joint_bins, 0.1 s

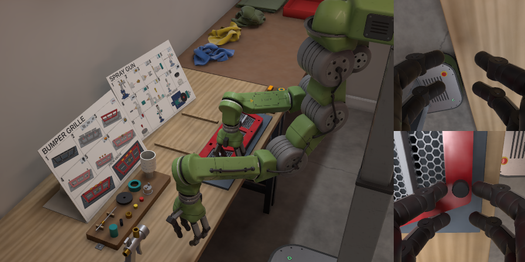R joints -39 -9 38 65 142 115 0, 392 52 65, 1 0 -100, -100 -1 -1, 24, tips 18 -19 146, 18 21 146, -18 18 146, -18 -18 147. L joints 47 -9 37 77 131 133 -111, 346 481 117, 0 0 -100, 96 -27 0, 29, tips 18 23 146, 18 -23 146, -18 -23 146, -18 23 146. Torso joints 837. Base. Camera -100 1379 1209, 35 -74 -58, -91 -42 0

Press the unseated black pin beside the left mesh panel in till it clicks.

128 127 129 129 127 130 127 43 128 128 128 128 128 128 128 128 128 128 128 128 128 128 128 128 128 128 128 60 128 128 128 128 128 128 128 128 128 128 128 128 128 128 128 128
